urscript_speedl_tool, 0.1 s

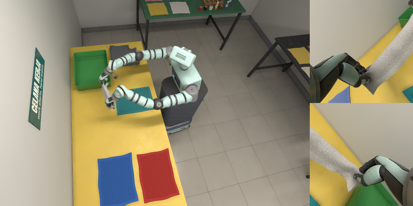R -312 1280 899, 0 100 0, -94 0 -34, 1, tips 20 35 103, 17 51 106, 4 45 105. L -236 1279 694, -1 100 0, 94 1 33, 6, tips 13 -21 105, 18 -40 105, 3 -40 106. Base. Camera 1532, 8 87 49, 100 -9 0

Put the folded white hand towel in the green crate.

speedl(in_tool([-0.005, 0.003, 0.003, 0.00, 0.00, 0.00]), a=5) # right
rq_move(255) # right
set_thumb([0.000, 0.000, 0.000]) # right
set_index([0.000, 0.000, 0.000]) # right
set_middle([0.000, 0.000, 0.000]) # right
speedl(in_tool([0.005, -0.004, 0.002, 0.00, 0.00, 0.00]), a=5) # left
rq_move(255) # left
set_thumb([0.000, 0.000, 0.000]) # left
set_index([0.000, 0.000, 0.000]) # left
set_middle([0.000, 0.000, 0.000]) # left
set_base([-0.014, -0.312, -0.07])
